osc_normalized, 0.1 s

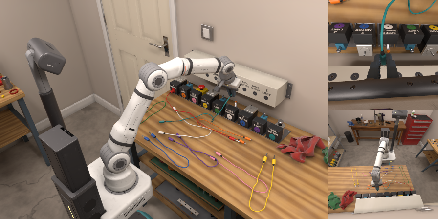R 715 -169 203, 38 4 -93, -9 100 0, 11. Base. Camera -434 -910 1110, 54 60 -59, 69 -71 -9

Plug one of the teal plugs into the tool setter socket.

[0.072, -0.029, -0.008, 0.009, 0.003, -0.050, 1.00, 0.000, 0.000, 0.000]
